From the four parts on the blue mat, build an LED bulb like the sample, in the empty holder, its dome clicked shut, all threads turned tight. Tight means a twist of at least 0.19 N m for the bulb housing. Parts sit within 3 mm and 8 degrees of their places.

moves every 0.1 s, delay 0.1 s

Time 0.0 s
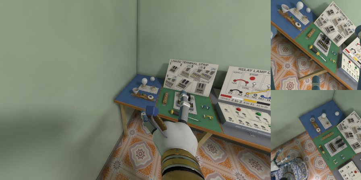C537 R528560297520531593598485483142t500418647i571541647m429541647e587549202

hold
R500498500
R500493500e500494500
R500487500e500486500
R500482500e500481500
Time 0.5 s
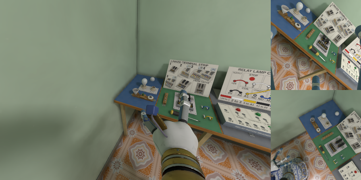C537 R528560297520531593598485483142t500418647i571541647m429541647e587549202

R500477500e500480500
R500475500e500480500
R500478500e500480500
R500479500e500479500
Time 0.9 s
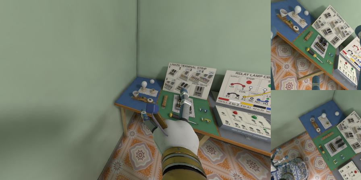C537 R528558297520531593598486484142t500418647i571541647m429541647e587550202

R500479500e500480500
R500481500e500481500
R500481500e500481500
R500481500e500480499
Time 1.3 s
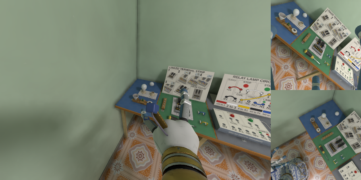C537 R528558297520531593598485483142t500418647i571541647m429541647e587549202

R500480500e500480499
R500480500e500480500
R500480500e500480500
R500481500e500480500
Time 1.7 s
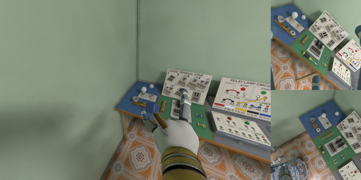C537 R528558297520531593598486483142t500418647i571541647m429541647e587549202

R500480500e500480500
R501481500e501480500
R501484500e501480500
R500490500e501484500
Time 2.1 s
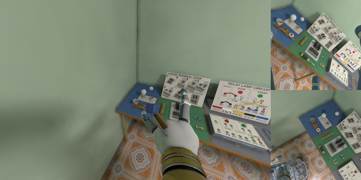C537 R528559297520531593598486483142t500418647i571541647m429541647e587550202

hold
hold
hold
hold
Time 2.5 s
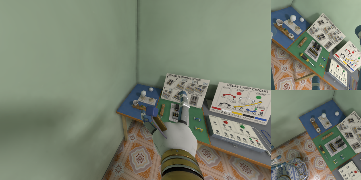C537 R528560297520531593598485483142t500418647i571541647m429541647e587548202

hold
B503503500
B508509500
B516517500
B523525500
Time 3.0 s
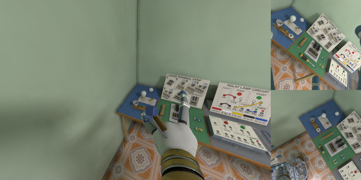C537 R528560297520531593598486483142t500418647i571541647m429541647e587549203

B530532500
B536538500
B540543500
B542545500
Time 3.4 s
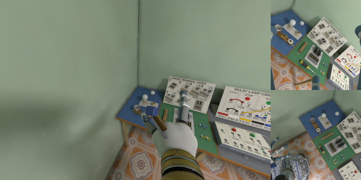C537 R528560297520531593598486484142t500418647i571541647m429541647e587549202

B544547500
B545548500
B544547500
B541545500
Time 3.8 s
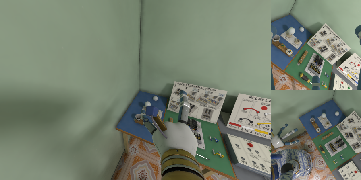C537 R528560297520531593598485483142t500418647i571541647m429541647e587548202

B538541500
B533535500
B528530500
B521523500
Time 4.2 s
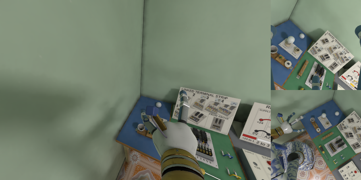C537 R528560297520531593598486483142t500418647i571541647m429541647e587548204

B513515500
B506506500
hold
hold
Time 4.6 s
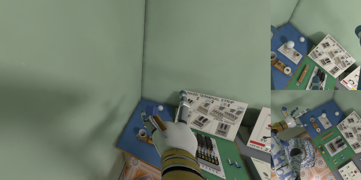C537 R528560297520531593598485483142t500418647i571541647m429541647e587548202

hold
hold
hold
hold
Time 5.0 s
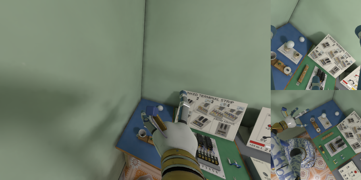C537 R528560297520531593598486483142t500418647i571541647m429541647e587549202

R499505503498501498500t500502500i499499500m501499500
R497512507494502495500t500507500i494497500m506497500
R495522514489504492500t500512500i490494500m510494500
R493530519486506490500t500511500i490495500m510495500
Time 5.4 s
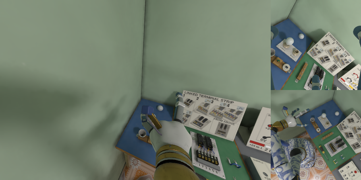C537 R527564299524536590596480482138t500423647i567538647m433538647e585547203

R492536521483506490500t500508499i491495499m509495499
R492537522482505491500t500506500i491495500m509495500
R493537522482503492500t500505500i491494500m509494500
R492537522482502493500t500506500i490494500m510494500
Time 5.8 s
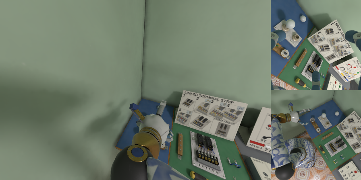C537 R524580308538552576590460482111t500435647i554532647m446532647e569539213

R492537522482502495500t500507500i490494500m510494500
R493537522482501497500t500508500i490494500m510494500
R494537521482500499500t500508500i496498500m504498500
R493538521482499501500t500508500i496498500m504498500
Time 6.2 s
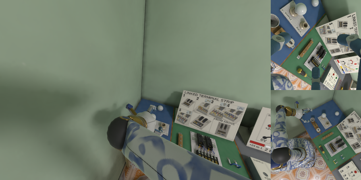C537 R521598317544568558586450493087t500443647i543525647m457525647e553536226

R493539520483498503500t500508500
R494539519484498504500t500501500i493496499m507496499
R496537517484497506500t500518497i473485492m527485492
R496537516483497508500t500503500i501500500m499500500
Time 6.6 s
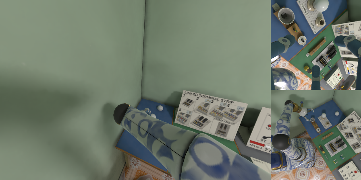C537 R518616326541583539588453507074t500451647i537522646m463522646e540537239

R497535515484497510500i508504501m492504501
R497534514485496512500i514508503m486508503
R498530510487496512500
R499527508490496511500e512507527
